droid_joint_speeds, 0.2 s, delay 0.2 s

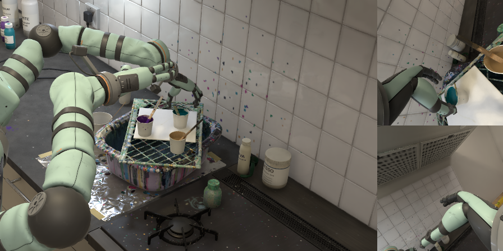R joints 130 62 -69 119 -144 67 -41, 423 53 506, 32 93 -19, 95 -29 15, 81, tips 13 -10 103, 18 89 104, 3 90 105. L joints -53 134 58 82 107 -63 42, 563 450 200, -1 27 -96, -100 -6 0, 64, tips 13 -1 104, 18 -77 105, 3 -77 105. Torso joints 250. Camera 323 -1098 1052, 14 85 -51, 99 -13 6

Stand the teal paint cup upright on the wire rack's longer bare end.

[0.00, 0.00, 0.00, 0.00, 0.00, 0.00, 0.00, 0.00, 0.000, 0.000, 0.000, 0.000, 0.000, 0.000, 0.000, 0.000, 0.000, -0.08, 0.01, -0.13, 0.04, -0.14, 0.25, 0.02, 0.21, 0.000, 0.000, 0.000, 0.000, 0.000, 0.000, 0.000, 0.000, 0.000, 0.001]
